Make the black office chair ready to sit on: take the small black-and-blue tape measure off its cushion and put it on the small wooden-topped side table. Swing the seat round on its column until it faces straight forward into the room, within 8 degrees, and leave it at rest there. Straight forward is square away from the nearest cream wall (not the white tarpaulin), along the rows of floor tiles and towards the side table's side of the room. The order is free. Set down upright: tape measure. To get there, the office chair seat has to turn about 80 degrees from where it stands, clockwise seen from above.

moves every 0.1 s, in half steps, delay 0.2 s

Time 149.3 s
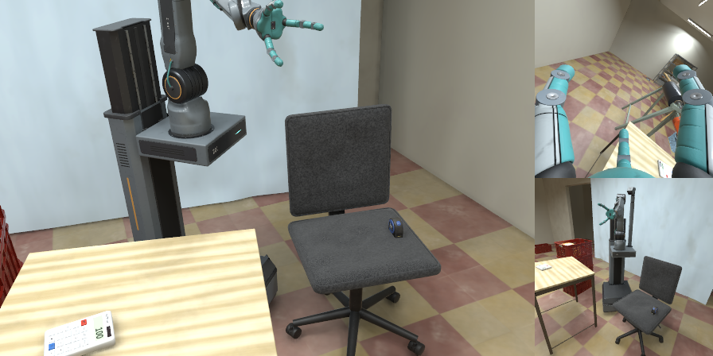C527 R510561573551507414414500449142t500418647i571541647m429541647e423519669

hold
R504508500500498504500
R513524501500496512500
R525548505500492521500
R536574509501486530500
R544594511502482538500
R548606513502480542500
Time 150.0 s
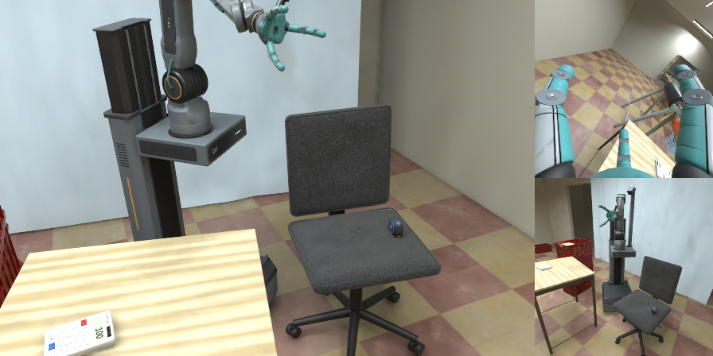C527 R513568574554512417417491445142t500418647i571541647m429541647e426520666

R549610515501478544500
R548612517501478544500
R546612516501476544500
R545612518502474542500
R542614519502474542500
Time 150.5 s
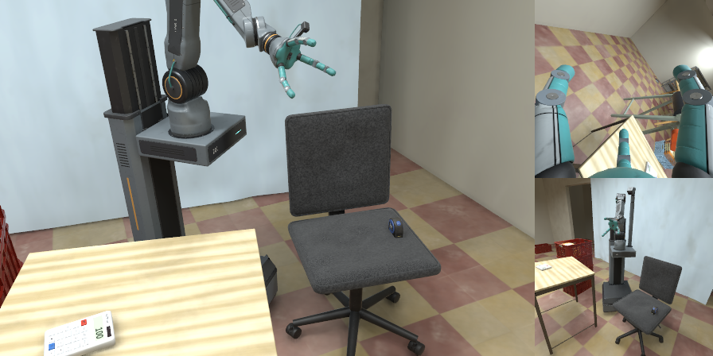C527 R524592577559531425433468433142t500418647i571541647m429541647e438521658

R541614520502474542500
R541614520500472541500
R540616522501472539500
R538618523501470539500
R537618525499470538500
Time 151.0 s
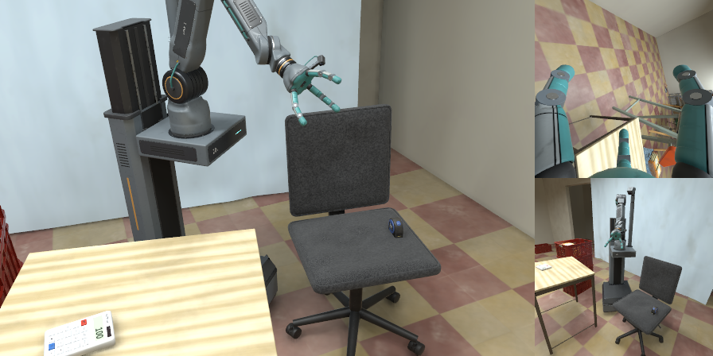C527 R533617581560550437460451423142t500418647i571541647m429541647e452526649

R534616526499468538500
R533618527500468537500
R530618528500466537500
R529620530499466536500
R527620531500464534500
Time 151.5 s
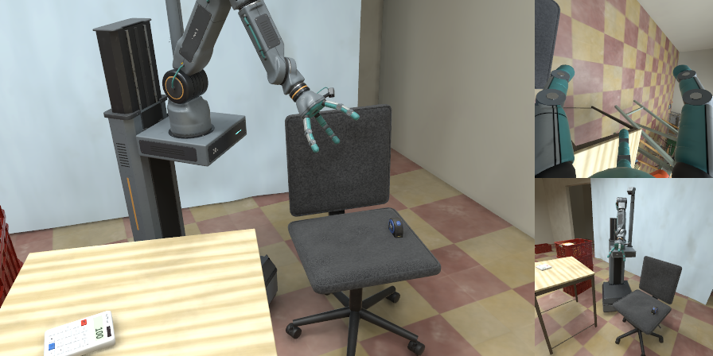C527 R540643587556566451493444417142t500418647i571541647m429541647e468536641

R526622532498464533500
R523622533499464531500
R524624536499462531500
R521626537500462530500
R519628536498460529500
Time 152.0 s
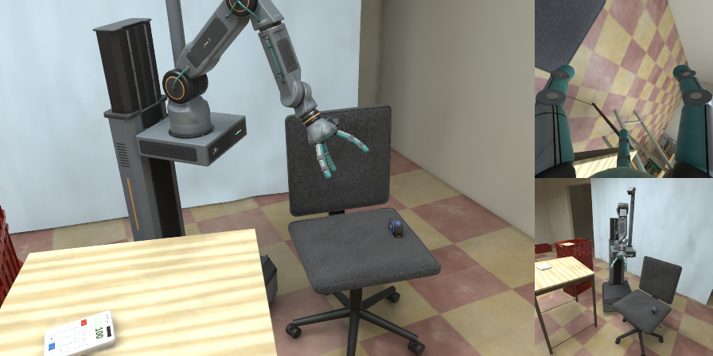C527 R546670594549579464528446421142t500418647i571541647m429541647e484550634

R519630536498460529500
R518630537497460526500
R516632536498460524500
R512634536497462521500
R510636535498464520500
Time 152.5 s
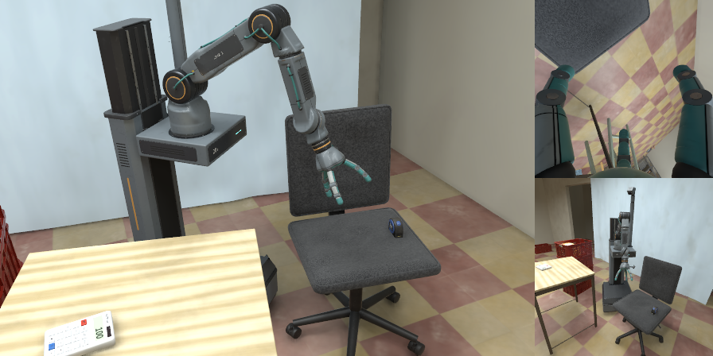C527 R550698602541588476560454435142t500418647i571541647m429541647e499570631

R508636534498466517500
R505636532498468515500
R502636529498470512500
R499636527499476511500
R496634523498480508500
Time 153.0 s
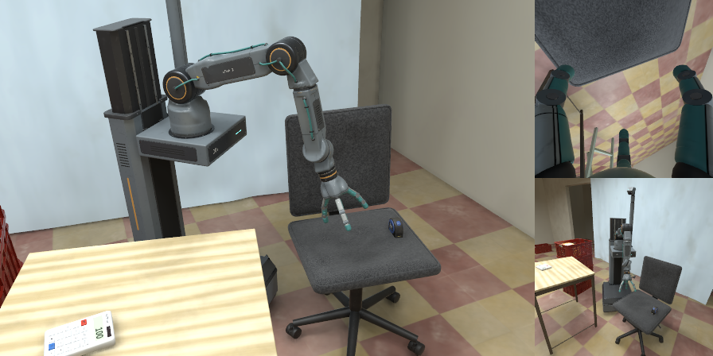C527 R552728609534593484580462453142t500418647i571541647m429541647e509595630

R493622517499486506500
R491604513498490504500
R491580509
R492558507
R494536503
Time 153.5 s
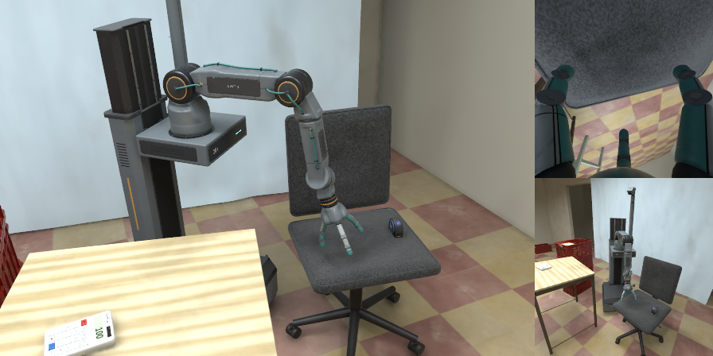C527 R551753613531594486586466462142t500418647i571541647m429541647e512618630

hold
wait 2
R500498500
hold
R500500500
R500512500
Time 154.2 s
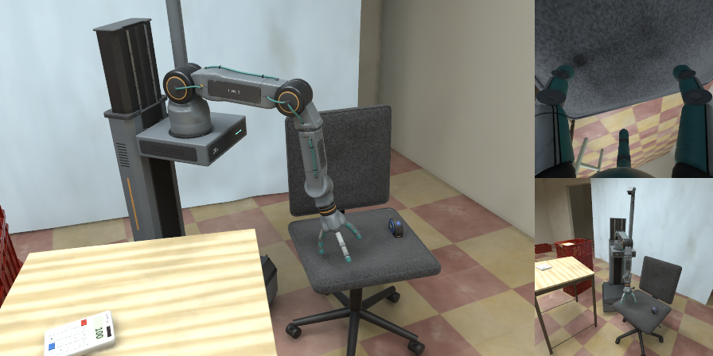C527 R551758613531594486586466462142t500418647i571541647m429541647e512623630

R498524499
R498526499
R498520499
R497516501
hold
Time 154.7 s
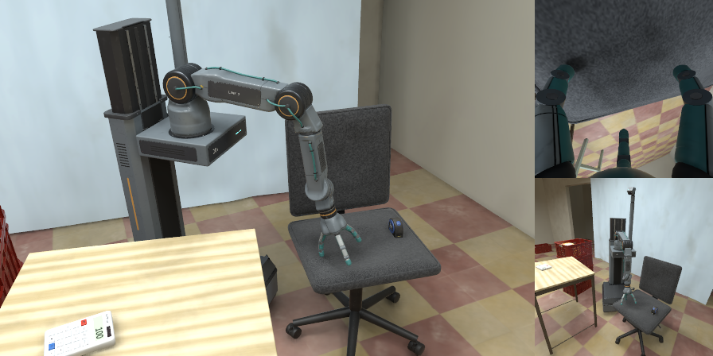C527 R551761613531594486586467462142t500418647i571541647m429541647e512626630

R495510504
R493510508498498495500
R489508517
R485510524498496495500
R481510535498496495500t500498500
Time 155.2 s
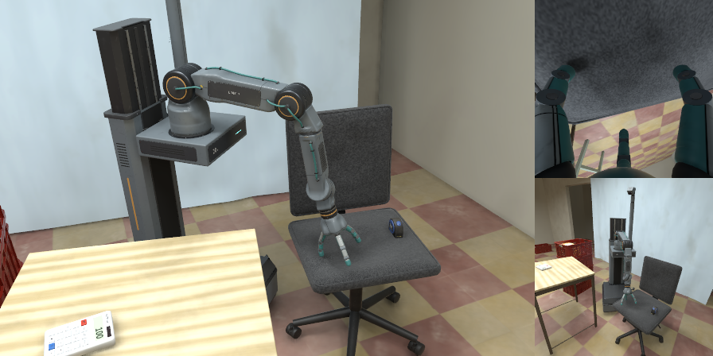C527 R550761614529595487587468463142t500419647i571541647m429541647e512626631

R479510543498494495500
R476510555498492495500t500497499
R476510564498490495500
R477510574499488493500
R481510581499486493500t500497499
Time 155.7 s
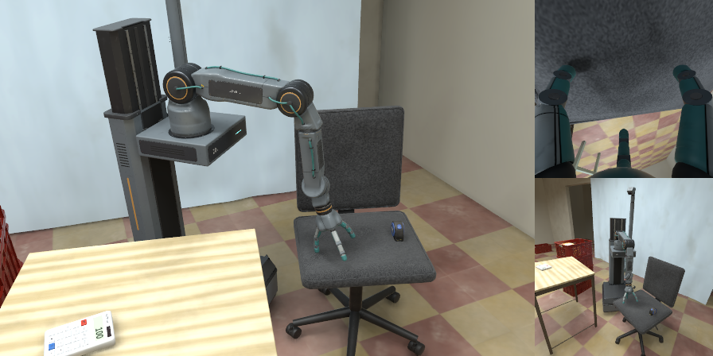C527 R546761624529595489589469468142t500419647i571541647m429541647e514624636

R483510589499482493500
R488508596498480495500t500498499
R494510602499478493500
R500510603499478493500
R507508604499476493500
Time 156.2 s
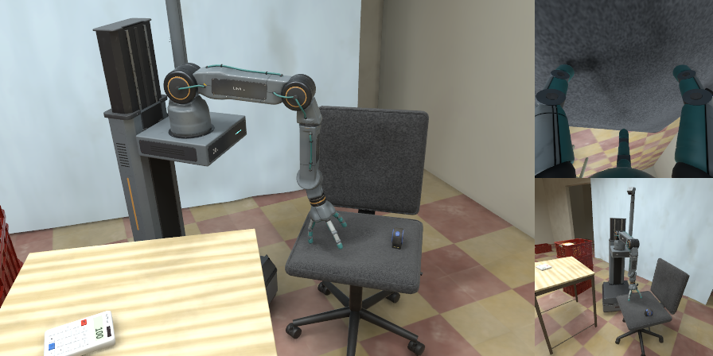C527 R544761642530595493593469480142t500417646i571541647m429541647e518623648

R514510603499476493500
R521510603499476493500
R527510600499478493500t500501501
R532510591499480493500
R534510583502482492500t500503502
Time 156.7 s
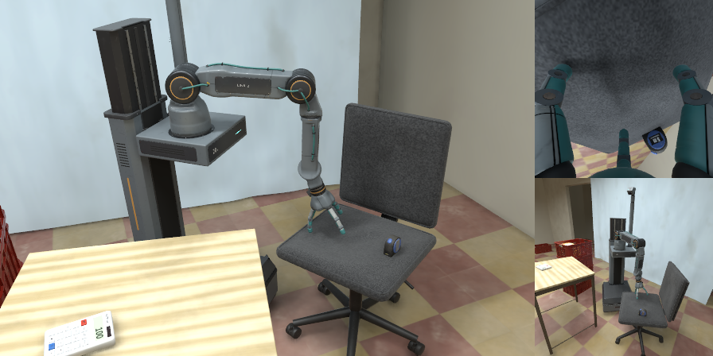C527 R548761664531595498595469497142t500415645i571541647m429541647e520623665

R536510575502486492500
R537510566502488492500t500504502
R535510556502490492500
R534510546500492491500t500505502
R530510537500492491500t500505502
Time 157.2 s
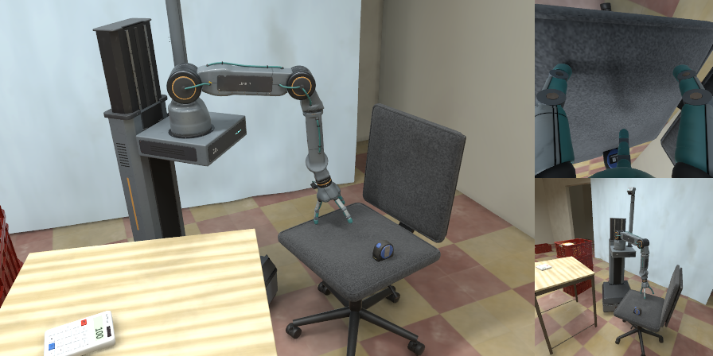C527 R555761679531595502595469507142t500415646i571541647m429541647e520625676

R526510528t500506502
R519510520502496492500t500507502
R514510512
R508510507t500508502
hold
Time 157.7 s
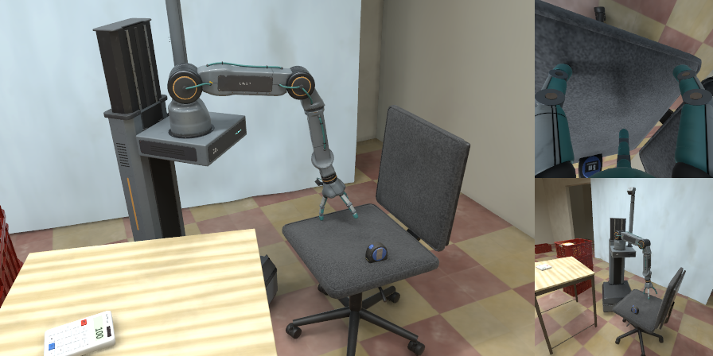C527 R560761685530595503595470510142t500416646i571541647m429541647e520626680

Rt500508503
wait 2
R504492497t500511502i494497500m506497500
R505472498t500514501i490494500m510494500
R510436494500500491500t500512500i490494500m510494500
R509404489500504496500t500507499i491495499m509495499
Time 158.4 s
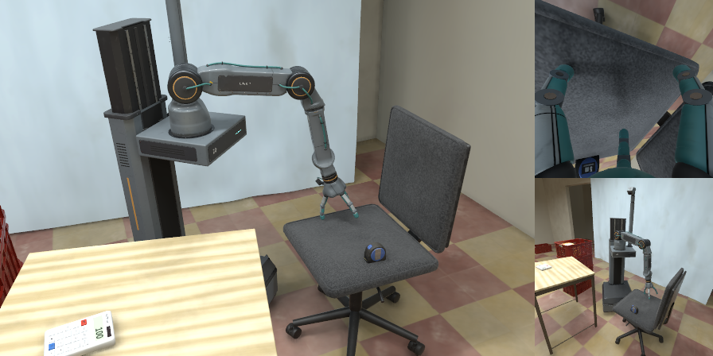C527 R561761685531595504594469510138t500424648i567539647m433539647e520625681

R511388472501514498500t500505499i491495499m509495499
R510392453504524500500t500504500i490495500m510495500
R514418433505532503500t500505500i489494500m511494500
R518446421505538503500t500507500i489494500m511494500
R520476415507542504500t500508500i490494500m510494500
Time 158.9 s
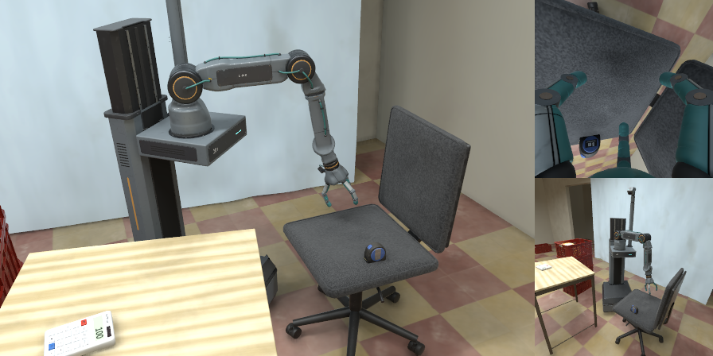C527 R563742680534594502594466502107t500436647i552530647m448530647e520606676

R520492413507544504500t500508500i496497500m504497500
R517502411510544503500t500508500i496498500m504498500
R516506413510544503500t500509500
R513506414509542500500t500499500i496498500m504498500
R511506414509540500500t500511499i483490497m517490497
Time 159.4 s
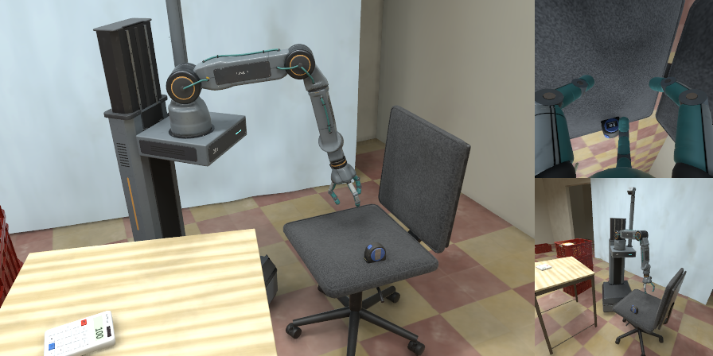C527 R567738662531595497591470471082t500448647i541524647m459524647e519605664

R511504414509542500500t500505499i495497499m505496499
R507504417513544501500t500518497i485491496m515491496
R507502417515544502500t500498500i509505501m491505501
R506502419516544500500i510505502m490506502
R504502418516542500500
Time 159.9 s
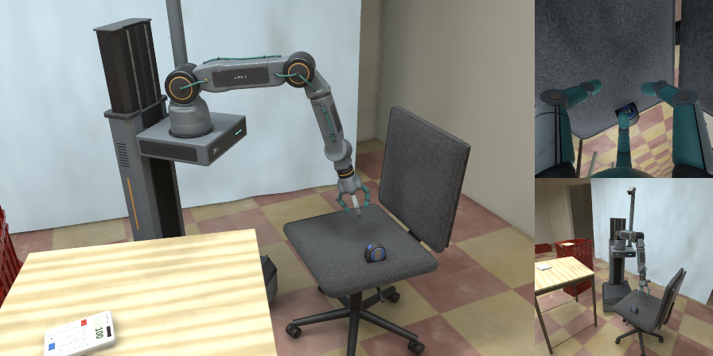C527 R570739644529596496577474442052t500462645i528516644m472516644e518608651

R503500420515542497500
R503500420515540497500
R503498420516540495500
R503498420516540495500
R504496422517540494500
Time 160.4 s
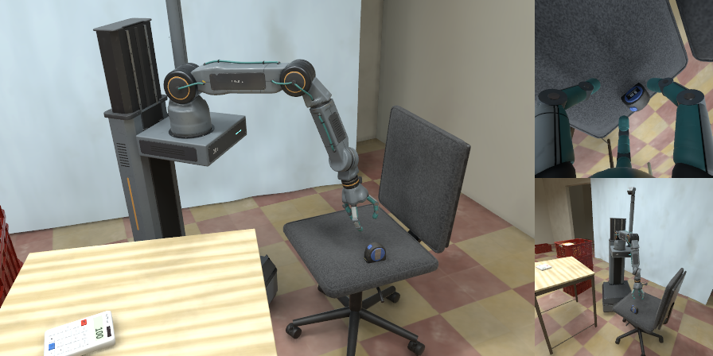C527 R571740627529596498555482419076t500454646i540523647m460523647e515612639

R504496431516536495500
R502494439515530494500
R501494453511522497500
R499496468506516497500
R499496481504510497500
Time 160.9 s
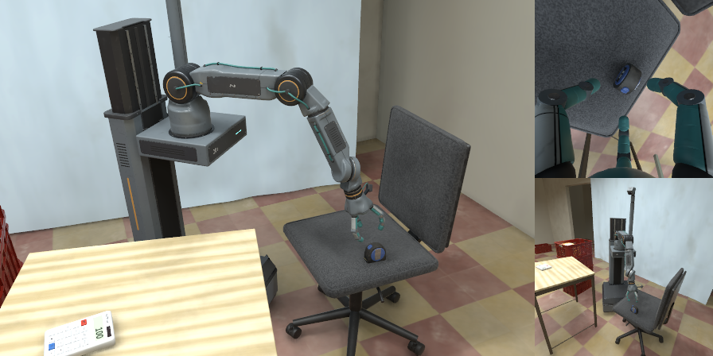C527 R571740612532595502531491405076t500454646i540523647m460523647e511615628

hold
hold
hold
hold
hold
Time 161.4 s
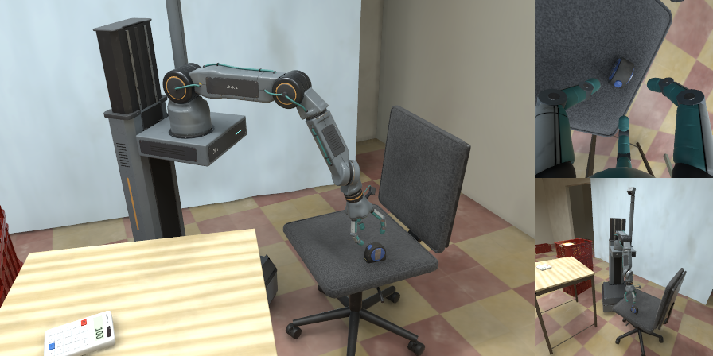C527 R571739609533594502526493404076t500454646i540523647m460523647e511615627

hold
hold
R497496501
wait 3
R506514501
R514532503
R525556505500498500500
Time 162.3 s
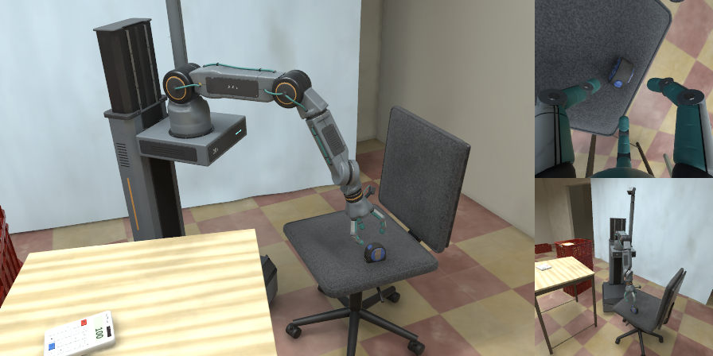C527 R571739609533594502526493404076t500454646i540523647m460523647e511615627

R529570505t500506501i495498500m504497500
R530576503t500510501
R528572504t500505500i495498500m505497500
R521558503t500505500i496497500m505498500
R515546502i496497500m505498500
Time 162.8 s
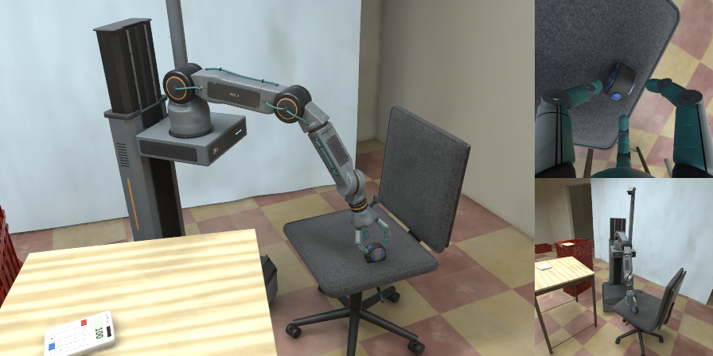C527 R577752610533594503527493404066t500461647i536521647m463521647e510634629

R511532501t500504499i496497499m504498499
R507522499t500510497i488493496m512493496
R504512500t500499500i499500500m501499500
Rt500497501i502501501
hold
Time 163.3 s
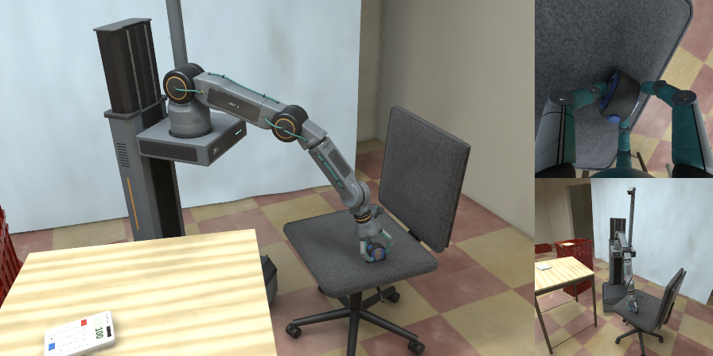C527 R580761610533594502526493404047t500469645i527516645m473516645e508646631

Rt500505501i496497501m504497501
Rt500502500i497498500m503498500
Rt500509497i489494496m511494496
Rt500506500i495497500m505497500
Rt500499500
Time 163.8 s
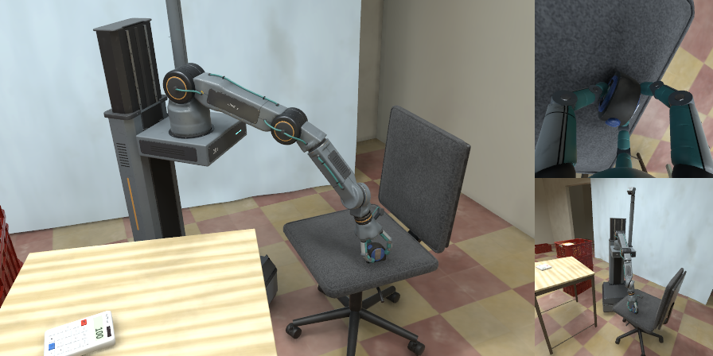C527 R580761610533594502526493404047t500468647i527516647m473515647e508647631

Ri498498501m497501501
Rt500505498i496497498m504497498
Rt500514496i487492494m513492494
Rt500521493i479487489m522487489
Rt500521492i479486488m521487489
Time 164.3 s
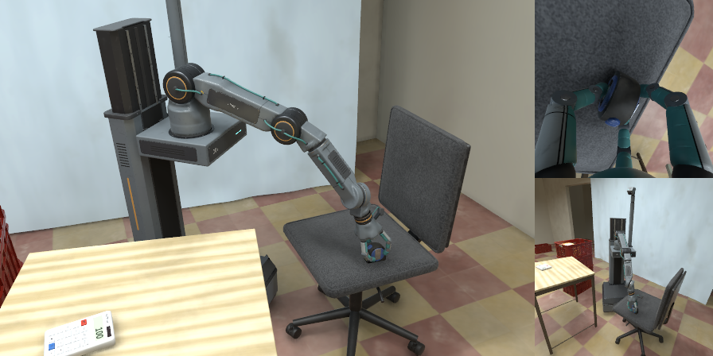C527 R580761610533594502526493404040t500469646i522514646m477514646e508647631

Rt500522491i485486490m515486491
Rt500523491i492486494m508487494
Rt500522492i494486495m506486495
Ri495485495
Rt500522491i495484494m506485494
hold
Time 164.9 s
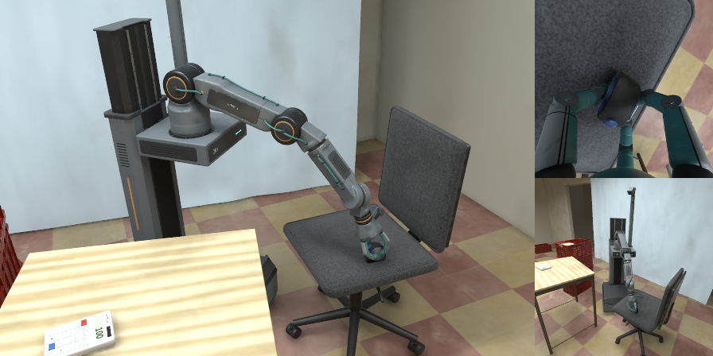C527 R580761610533594502526493404026t500470647i511512643m488512643e508647631

Ri496484494m505485494
R497488501
R496472500t500523490i497484495m504484495
R490442497
R486406492500502500500
R476378485500506500500t500524490i498484496m502484495
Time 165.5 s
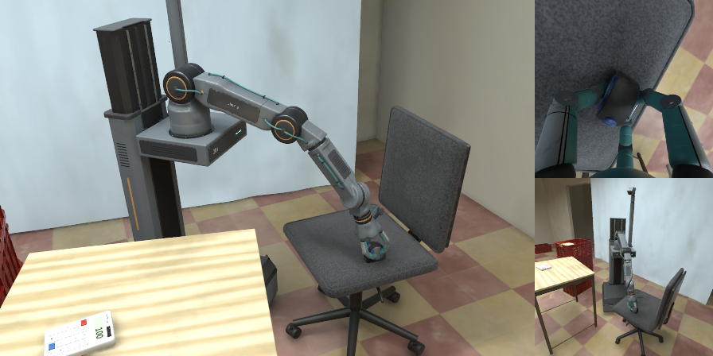C527 R580759610533594502526493404026t500469647i512511643m488511643e509641631

R469366474502510501500
R458366461503518499500i499484496m501484495
R449374447504524500500
R441382438504530500500i500484496m500484496
R435388432504534500500
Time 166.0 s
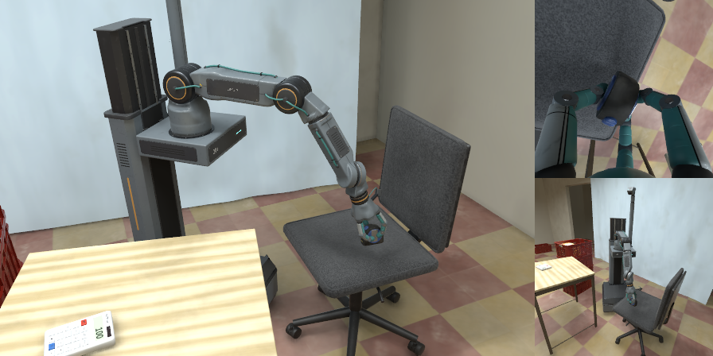C527 R574735605534594500519493402026t500469647i512511643m488510643e509610625

R427394430504536500500
R420396431504536500500
R414400432504536500500
R410404435504538500500
R405408436504538500500
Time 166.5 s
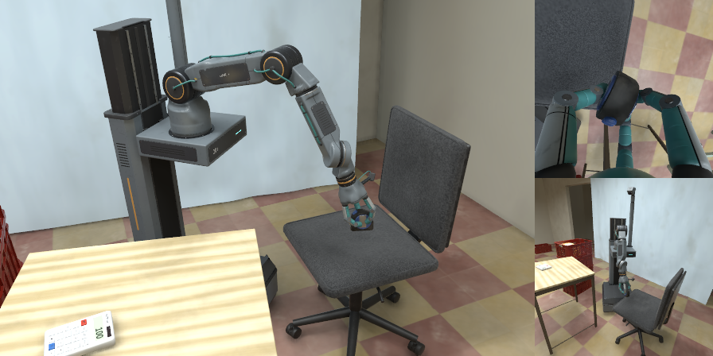C527 R560713590534594495495496400027t500469647i512511643m487510643e500587618

R400412438504538500500t500525489i501484496
R397416439503540499500
R394420439503540499500
R391424440504540500500
R387428440504540500500
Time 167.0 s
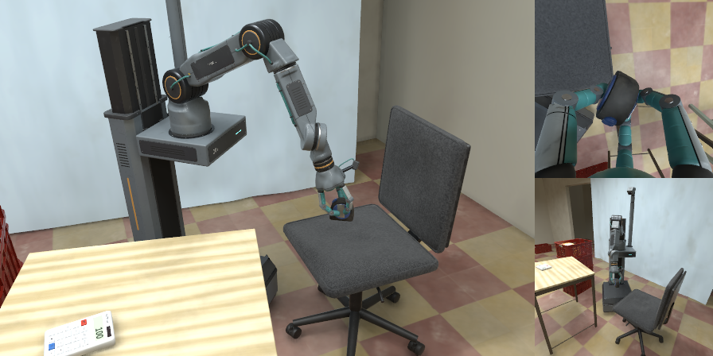C527 R540694577532594488468499405027t500469647i512511643m487510643e485568613

R384432441504542500500
R383436438504542497500
R383440438504542497500
R383446435504544497500
R382452433503544499500
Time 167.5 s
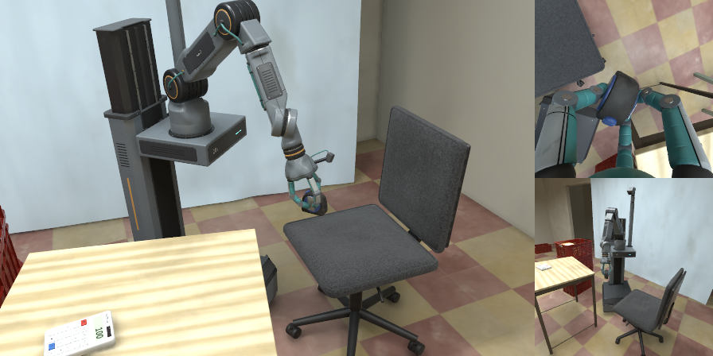C527 R516680564529594482441502419027t500469647i512511643m487510643e468555610

R382458428503542499500
R381462425502540501500
R382466424502540501500
R383472422502540501500
R383476422501538503500
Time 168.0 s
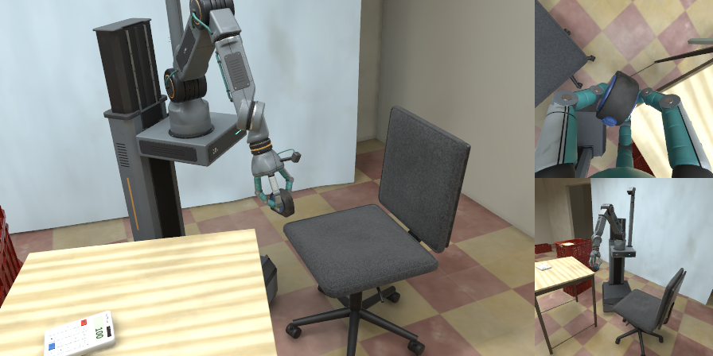C527 R491671549524594476420505441027t500469647i512510643m487510643e453549607

R383482422500536504500
R384488425497534505500
R386504430497534505500
R390520439497532505500
R406542451499526506500
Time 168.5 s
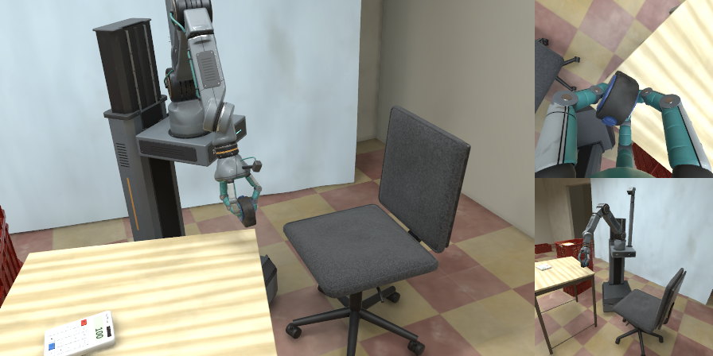C527 R466667533515595471407503464027t500468647i512510643m487510643e441550601

R426560464500520504500
R453568478498514504500
R474560490
R488540498
hold
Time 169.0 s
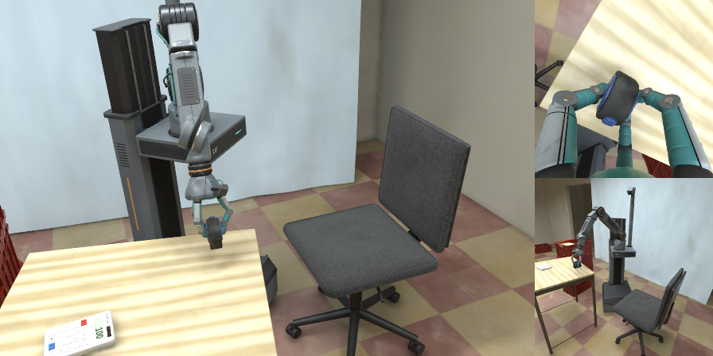C527 R449678524507595469402500480027t500468647i512510643m487510643e436559592

hold
hold
hold
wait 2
R504498502
hold
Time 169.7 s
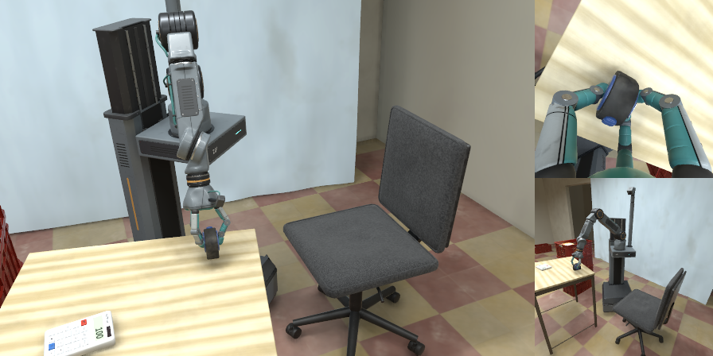C527 R448682523506595468402500481027t500468647i512510643m487510643e436560591

hold
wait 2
R499498502
R499502502
R499508502
R499510502
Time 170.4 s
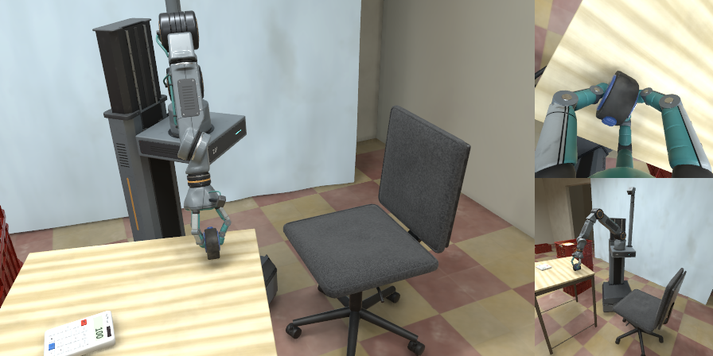C527 R448682523506595468402500481027t500468647i512510643m487510643e436561591

R501512503
R501512503
R501512503
R500510500
R500510500
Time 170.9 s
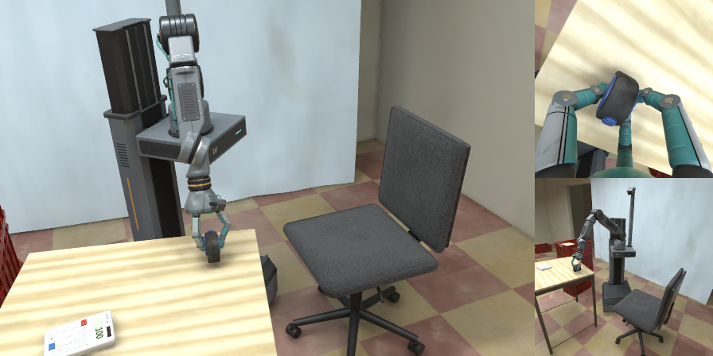C527 R448686524506595468402500481027t500468647i512510643m487510643e436563589

R500510500
R501512503
R501512503
R501512503
R499496502
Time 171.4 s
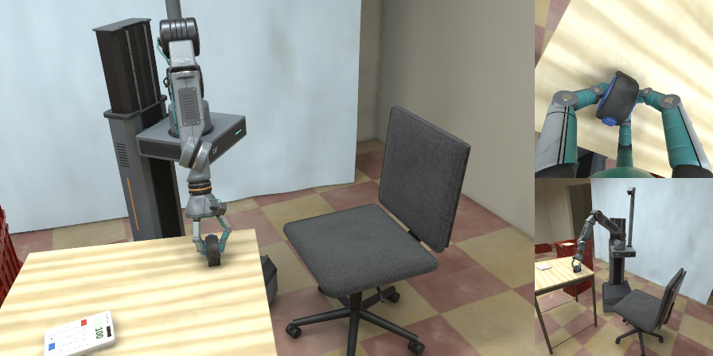C527 R448688523506594468402500481027t500469647i513511643m487510643e436564588

hold
hold
hold
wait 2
R502498501t500520492i498492497m502491497
Rt500507498i500496499m500496499
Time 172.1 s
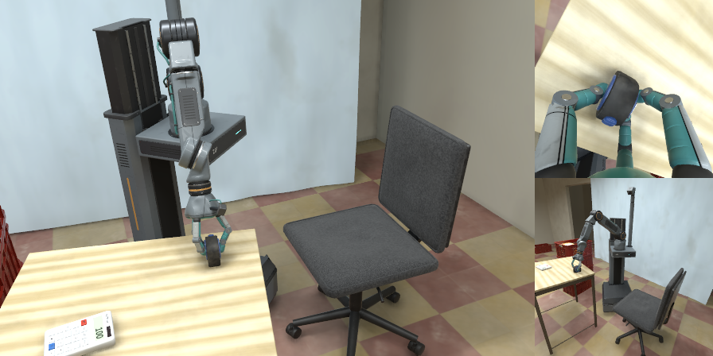C527 R448688523506595468402500481027t500469647i512511643m488511643e436564588

Rt500499500i501500500m499500500
Rt500496500i503501500m497501500
Rt500495500i505502501m495502501
Rt500490499i518508502m482508502
Rt500494500i520507503m480508503
Rt500500499i514505502m486505502
R499496502t500499500i510504501m490504501
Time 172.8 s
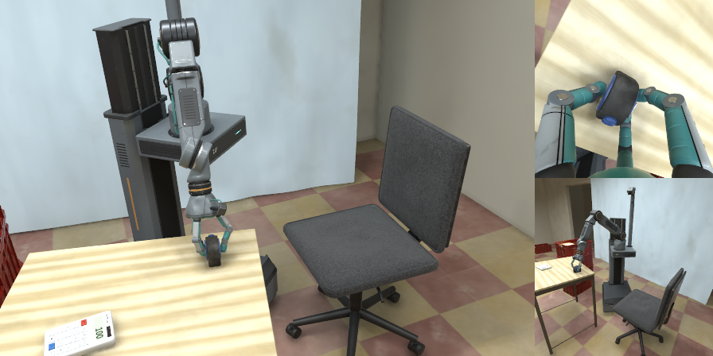C527 R448688523506594468402500481048t500459646i523516645m477516645e437564588

R498480504t500487500i516509500m484508500
R498458508t500474500i525514500m475514500
R498426512t500465500i531518500m469518500
R497400519t500472500i524513500m476514500
R496382520i516509499m484509499
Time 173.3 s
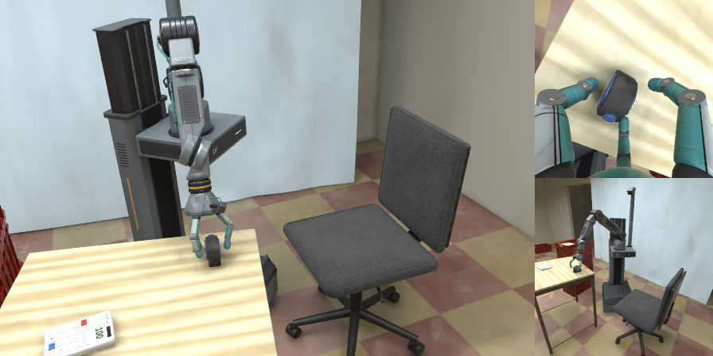C527 R448684524506594468402500481100t500441647i550529647m450529647e436560591

R495374522
R496382520t500498500
R498398517
R498422512
R499446511
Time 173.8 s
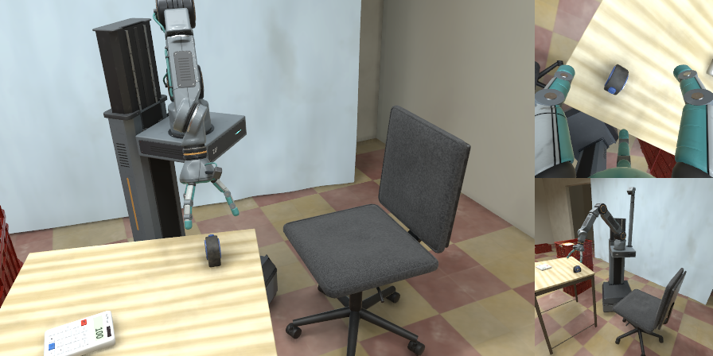C527 R447660528506594467402500481142t500418647i571541646m429541646e433545605

R499468506t500501500
hold
hold
hold
hold
